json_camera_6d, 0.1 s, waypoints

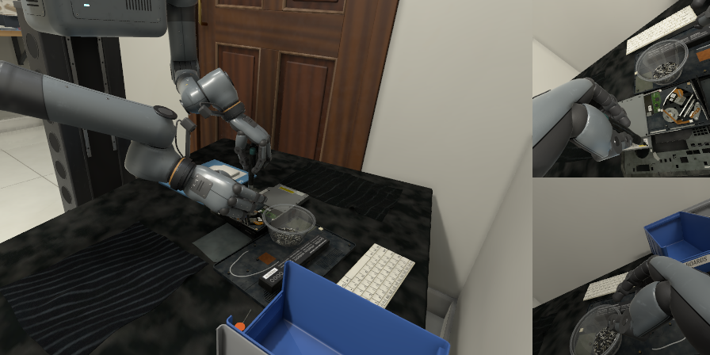R -24 42 655, 68 28 67, 56 39 -73, 9, tips 17 29 123, 25 64 125, 6 44 75, -13 40 67. L -39 -28 849, -8 89 45, -97 -18 18, 8, tips 16 -34 123, 25 -58 124, 6 -59 124, -14 -43 56. Base. Camera 960, 7 -90 -44
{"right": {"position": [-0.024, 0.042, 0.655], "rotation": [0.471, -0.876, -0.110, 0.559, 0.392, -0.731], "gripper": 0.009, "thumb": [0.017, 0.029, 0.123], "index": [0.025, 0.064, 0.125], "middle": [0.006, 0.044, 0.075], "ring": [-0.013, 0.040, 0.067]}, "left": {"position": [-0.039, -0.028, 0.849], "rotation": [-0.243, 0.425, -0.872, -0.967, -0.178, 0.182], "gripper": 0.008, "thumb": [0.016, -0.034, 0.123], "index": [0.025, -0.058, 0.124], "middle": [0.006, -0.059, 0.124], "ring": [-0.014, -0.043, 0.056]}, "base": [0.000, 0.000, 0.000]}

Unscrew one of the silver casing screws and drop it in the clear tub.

{"right": {"position": [-0.024, 0.042, 0.655], "rotation": [0.465, -0.878, -0.117, 0.559, 0.393, -0.730], "gripper": 0.008, "thumb": [0.017, 0.029, 0.123], "index": [0.025, 0.064, 0.125], "middle": [0.006, 0.043, 0.075], "ring": [-0.013, 0.040, 0.067]}, "left": {"position": [-0.040, -0.029, 0.850], "rotation": [-0.055, 0.455, -0.889, -0.995, -0.094, 0.013], "gripper": 0.000, "thumb": [0.021, -0.070, 0.105], "index": [0.022, -0.038, 0.114], "middle": [0.006, -0.040, 0.113], "ring": [-0.013, -0.042, 0.057]}, "base": [0.000, 0.000, 0.000]}
